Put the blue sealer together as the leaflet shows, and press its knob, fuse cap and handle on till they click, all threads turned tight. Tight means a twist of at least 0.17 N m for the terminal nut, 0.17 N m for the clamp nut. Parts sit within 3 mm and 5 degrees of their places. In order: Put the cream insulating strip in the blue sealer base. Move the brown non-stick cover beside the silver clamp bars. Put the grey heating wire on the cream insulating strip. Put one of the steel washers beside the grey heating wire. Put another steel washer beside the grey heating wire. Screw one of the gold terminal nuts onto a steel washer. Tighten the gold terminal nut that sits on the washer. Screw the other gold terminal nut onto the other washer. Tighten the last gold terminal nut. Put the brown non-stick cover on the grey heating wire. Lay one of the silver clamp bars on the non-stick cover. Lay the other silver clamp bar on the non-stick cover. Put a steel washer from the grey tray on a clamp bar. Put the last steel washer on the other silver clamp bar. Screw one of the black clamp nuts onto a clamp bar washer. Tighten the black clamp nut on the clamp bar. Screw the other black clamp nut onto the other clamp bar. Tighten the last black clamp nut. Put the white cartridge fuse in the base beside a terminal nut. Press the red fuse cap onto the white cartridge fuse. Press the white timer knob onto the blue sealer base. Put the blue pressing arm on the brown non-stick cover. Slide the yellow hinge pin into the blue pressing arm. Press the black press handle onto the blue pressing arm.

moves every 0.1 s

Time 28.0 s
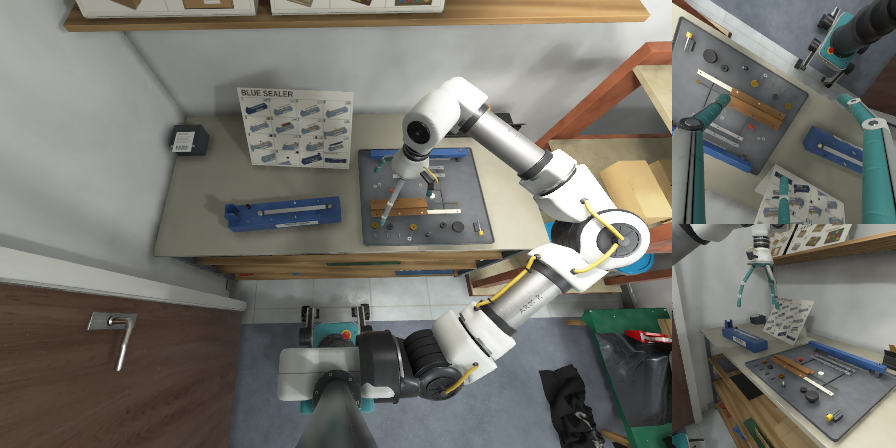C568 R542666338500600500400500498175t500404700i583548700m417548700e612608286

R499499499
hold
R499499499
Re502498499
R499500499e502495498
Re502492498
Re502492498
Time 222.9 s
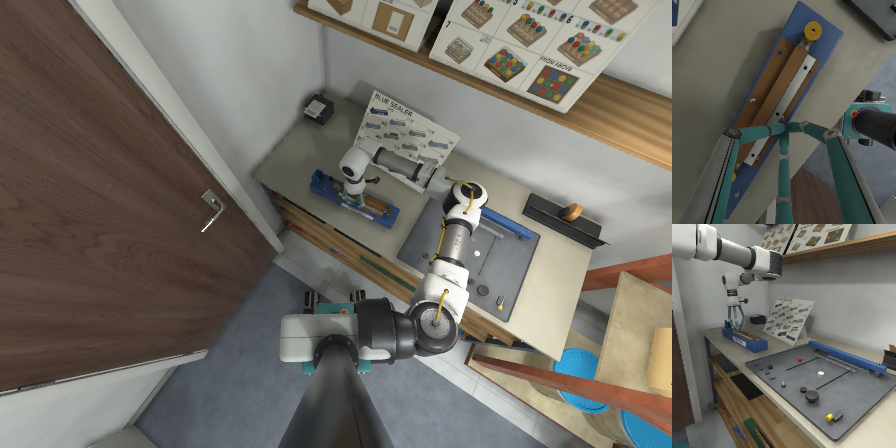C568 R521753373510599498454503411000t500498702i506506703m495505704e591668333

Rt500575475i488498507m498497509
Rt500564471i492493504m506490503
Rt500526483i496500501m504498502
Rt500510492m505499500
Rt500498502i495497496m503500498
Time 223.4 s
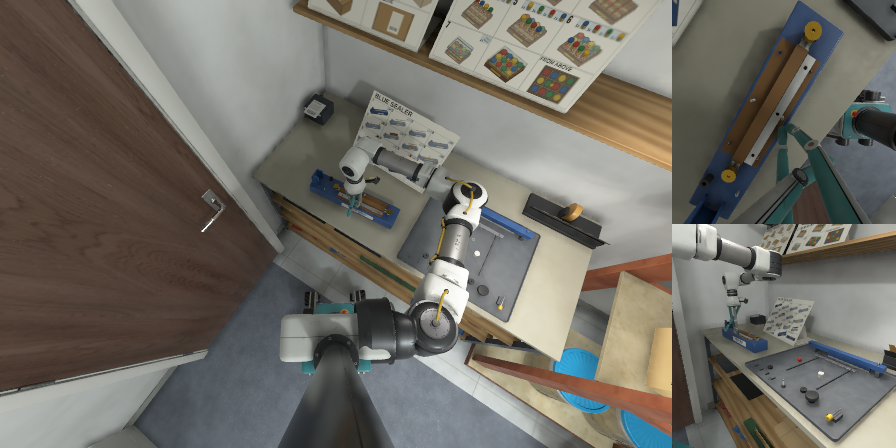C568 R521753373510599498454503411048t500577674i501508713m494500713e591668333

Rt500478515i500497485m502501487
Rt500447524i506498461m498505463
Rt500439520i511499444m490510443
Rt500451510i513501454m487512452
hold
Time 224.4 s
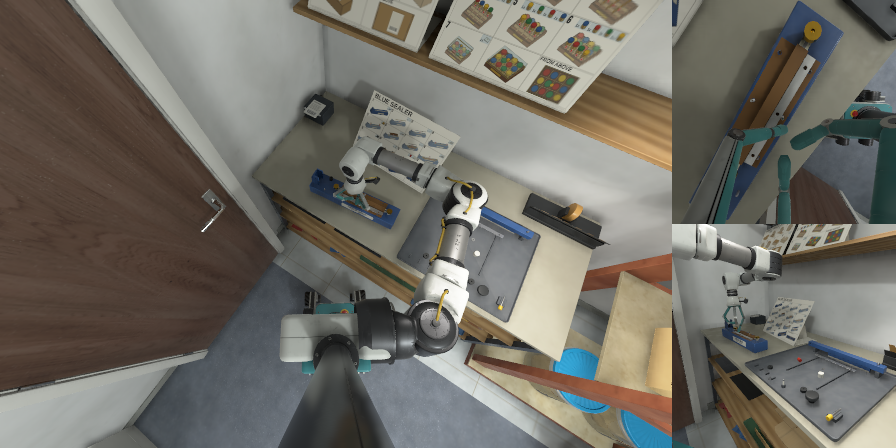C568 R521753374510599498453503412008t500500700i514508646m487508646e591668333

R486486510502523501500
R479489515502535502500
R475493519503544503500
R473495521503549503500
R472495521503550503500
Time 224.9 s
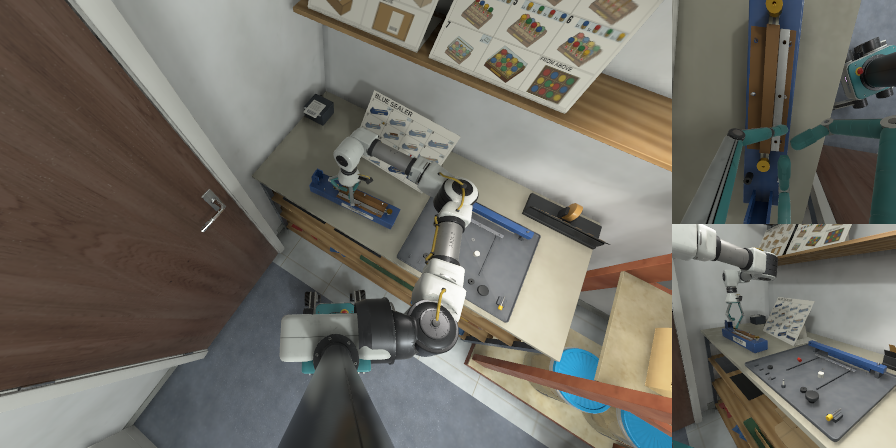C569 R513749380506600497416503446008t500500700i514508646m487508646e584669336

R472495521503550503500
R474495520504546502500
R477497518503541502500
R482501513503531502500
R488507508502521501500
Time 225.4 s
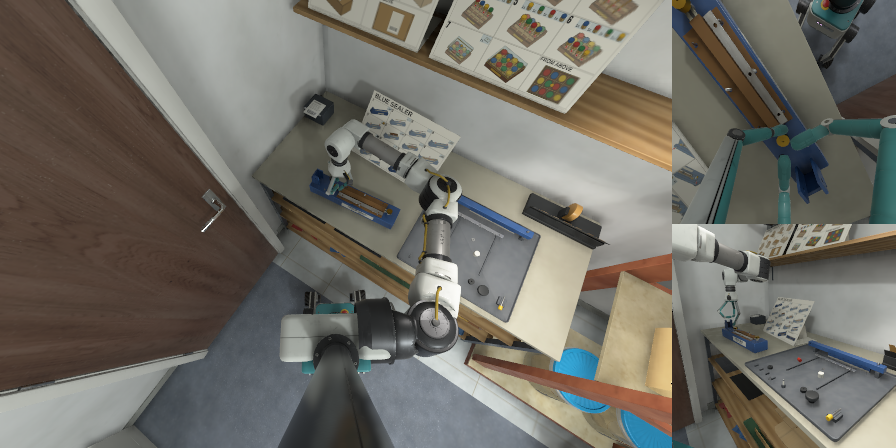C569 R502748389501600499400501508008t500500700i514508646m487508646e574670339

R494509504502511501500
R497507501
R498504499
hold
R499500499500500500500
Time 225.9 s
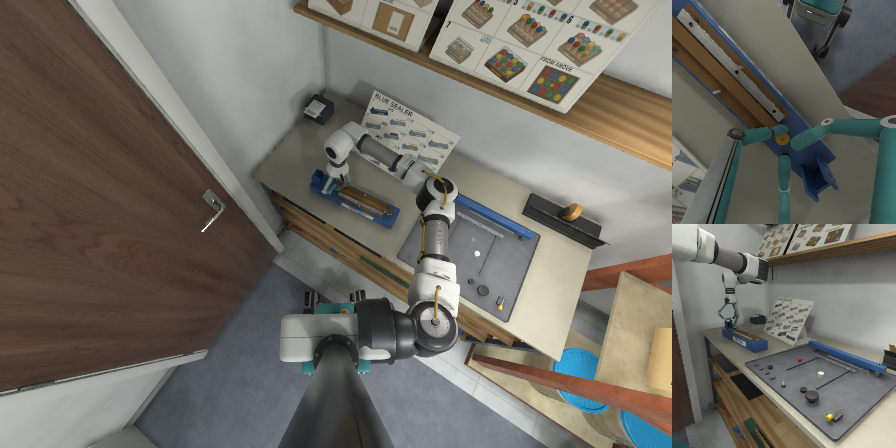C569 R501751390500600500402500518008t500500700i514508646m487508646e573672339

R499499499
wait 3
R499508499
R499517498
R499521498
R500517498
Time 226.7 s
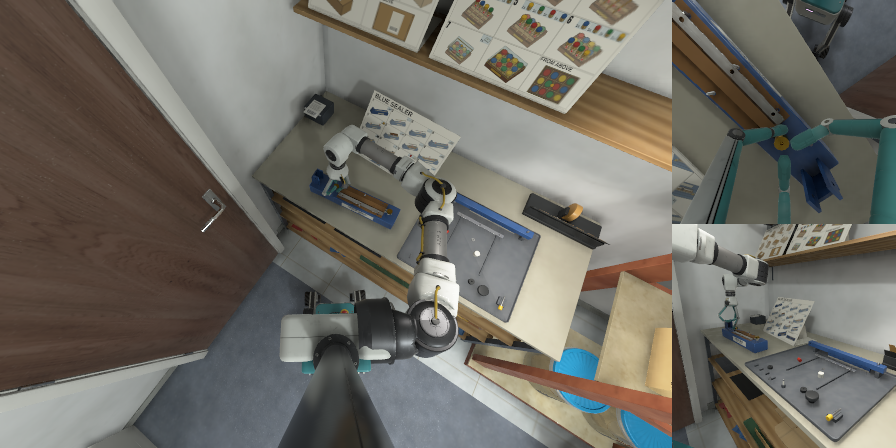C569 R501755390500600500402500518008t500500700i514508646m487508646e573674339

R503510497
R507504495
R510500494
R512499492
R515499491
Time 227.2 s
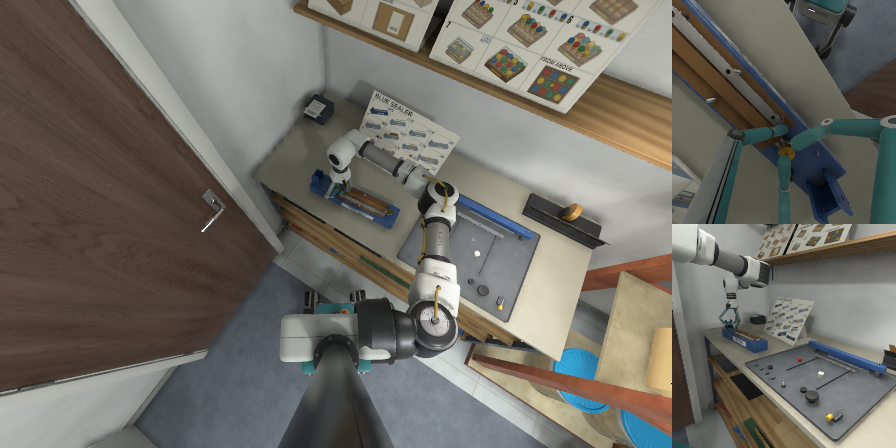C569 R504758389500600500402500518008t500500700i514508646m487508646e576676337

R517499490
R519499489
R519499488
R519499488
R519499488
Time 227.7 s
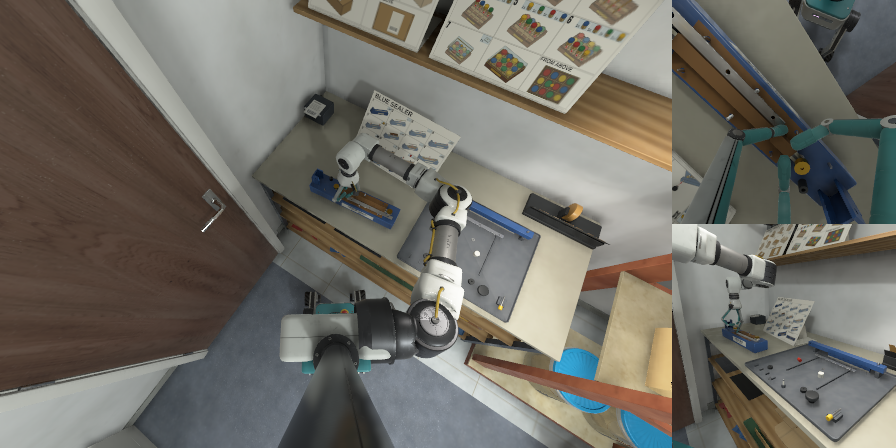C568 R512758384500600500402500518008t500501700i514508646m487508646e585676334

R519499488
R519499488
R519499488e518496492
R519499489
R517499490
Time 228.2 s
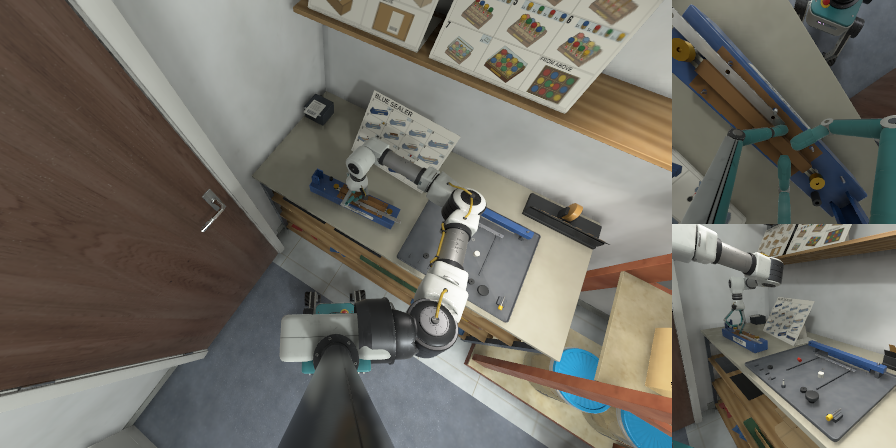C568 R521758380500600500402500518008t500501700i514508646m487508646e594674330

R514499491
R512499491
R511499492
R512499492
R512499493
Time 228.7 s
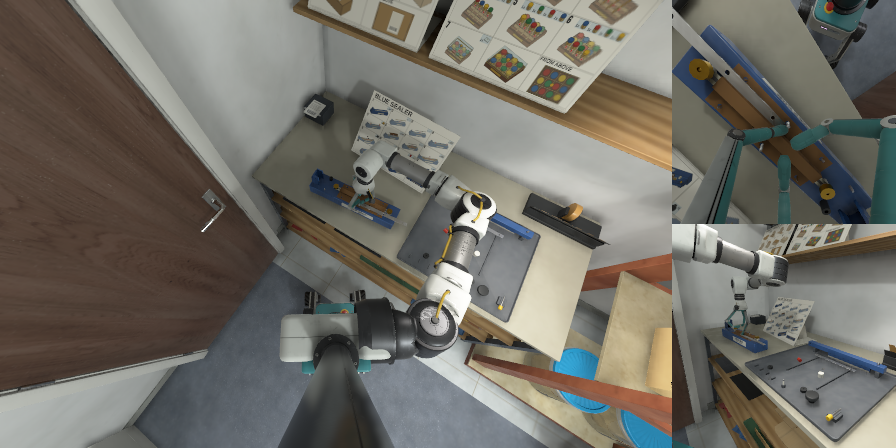C568 R526758376500600500402500518009t500501700i514508646m487508646e599674327

R512499493
R511499493
R510498493t500499500
R509496494
R505489496
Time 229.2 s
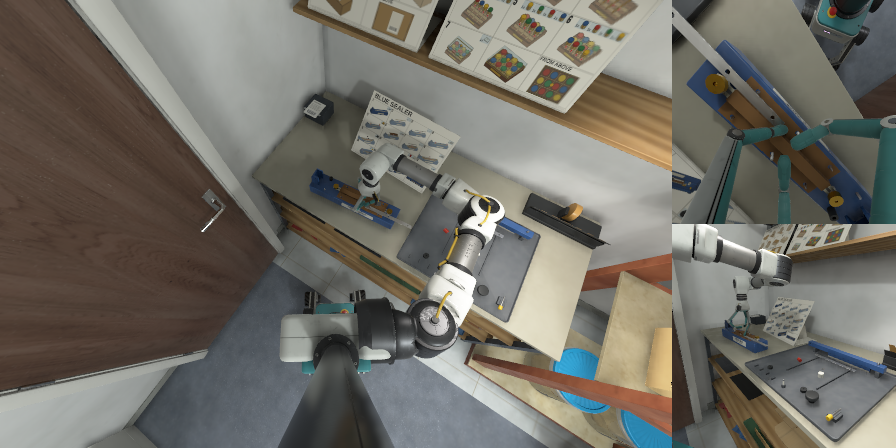C568 R531758374500600500402500518008t500500700i514508646m487508646e604673324

R502481498
R501475499
R501475498
R501480498
R500487498
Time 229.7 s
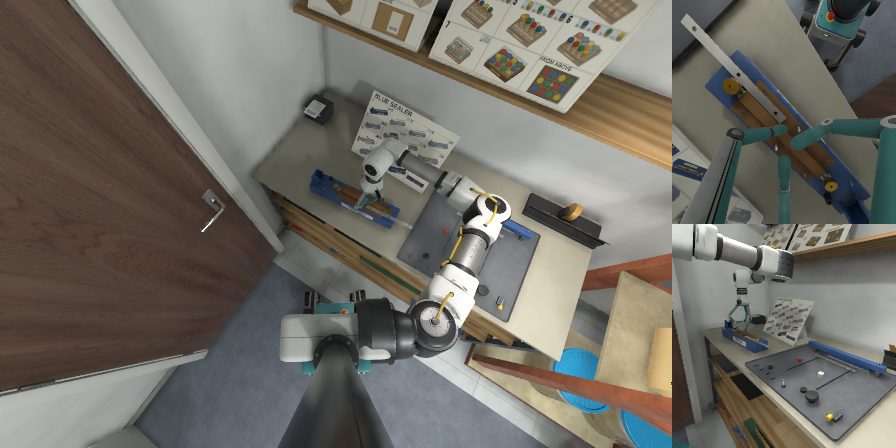C568 R532750373500600500402500518008t500500700i514508646m487508646e605670323

R499493498
R499496499
R499498499
hold
hold
Rt500495502i502501506m498501506
